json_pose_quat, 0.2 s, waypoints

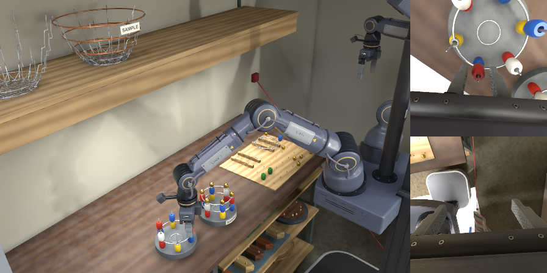R 279 -375 378, 0 0 -100, 0 -100 0, 110. L 344 683 84, 0 0 -100, 69 -73 0, 36. Base. Camera -429 1287 993, 65 -59 -48, -69 -73 -4
{"right": {"position": [0.279, -0.375, 0.378], "rotation": [0.001, 1.000, 0.000, -0.001], "gripper": 0.110}, "left": {"position": [0.344, 0.683, 0.084], "rotation": [0.001, 0.929, 0.369, -0.003], "gripper": 0.036}, "base": [0.000, 0.000, 0.000]}

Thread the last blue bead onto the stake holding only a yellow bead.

{"right": {"position": [0.278, -0.375, 0.378]}, "left": {"position": [0.345, 0.680, 0.114]}}
